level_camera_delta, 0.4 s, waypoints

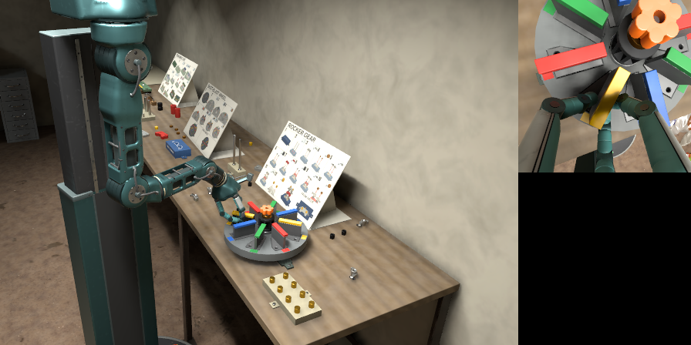R -45 799 1336, 38 92 -5, -29 7 -95, 9, tips 0 -20 152, 9 5 152, -7 4 151. Base. Camera 878, 1 42 91, 100 -3 0

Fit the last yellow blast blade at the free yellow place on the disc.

R499479496500500500531t500491501i515509501m483510501 B500500500
